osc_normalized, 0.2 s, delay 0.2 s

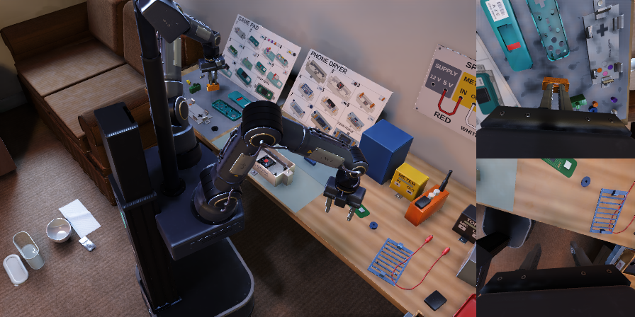R 364 -410 962, 0 0 -100, 55 -84 0, 59. L 387 524 868, 0 0 -100, -98 18 0, 11. Base. Camera -296 -962 2010, 34 62 -71, 88 -48 0

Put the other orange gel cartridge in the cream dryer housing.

[-0.001, -0.002, 0.000, 0.000, 0.000, 0.000, -0.07, 0.001, -0.281, 0.062, -0.008, 0.004, 0.049, 1.00, 0.000, 0.000, 0.000]
